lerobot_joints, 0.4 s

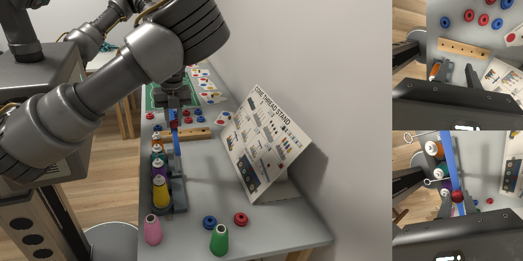R joints 122 6 -99 118 -69 25 118, 394 -29 262, 0 0 -100, 100 -6 0, 27. L joints 127 35 -117 125 -69 22 82, 438 240 242, 0 0 -100, 100 -9 0, 38. Torso joints 698. Base. Camera 291 -661 675, 22 79 -57, 96 -27 1
{"right_j1.pos": 122.0, "right_j2.pos": 5.7, "right_j3.pos": -98.9, "right_j4.pos": 117.6, "right_j5.pos": -69.5, "right_j6.pos": 25.4, "right_j7.pos": 117.5, "right_grip.pos": 24, "left_j1.pos": 126.6, "left_j2.pos": 34.7, "left_j3.pos": -116.7, "left_j4.pos": 125.0, "left_j5.pos": -69.3, "left_j6.pos": 21.7, "left_j7.pos": 81.9, "left_grip.pos": 35, "t1.pos": 697.9, "forward.pos": 0.0, "left.pos": 0.0, "turn_left.pos": 0.0}

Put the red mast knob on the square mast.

{"right_j1.pos": 121.7, "right_j2.pos": 5.5, "right_j3.pos": -98.9, "right_j4.pos": 117.7, "right_j5.pos": -69.7, "right_j6.pos": 25.1, "right_j7.pos": 163.6, "right_grip.pos": 33, "left_j1.pos": 126.6, "left_j2.pos": 34.7, "left_j3.pos": -116.7, "left_j4.pos": 125.0, "left_j5.pos": -69.3, "left_j6.pos": 21.7, "left_j7.pos": 81.9, "left_grip.pos": 35, "t1.pos": 698.0, "forward.pos": 0.0, "left.pos": 0.0, "turn_left.pos": 0.0}
